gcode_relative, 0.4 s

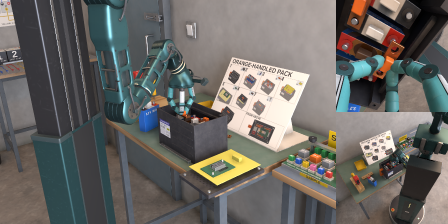R 167 278 162, -4 -6 -100, -57 -82 7, 6, tips 0 -21 153, 5 3 149, -5 3 148. Base. Camera 614 -888 630, -37 86 -35, 93 37 -7

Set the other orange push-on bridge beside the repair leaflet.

G91 G1 X59.2 Y34.8 Z32.4 A-0.2 B-0.2 C-11.3 S28.4
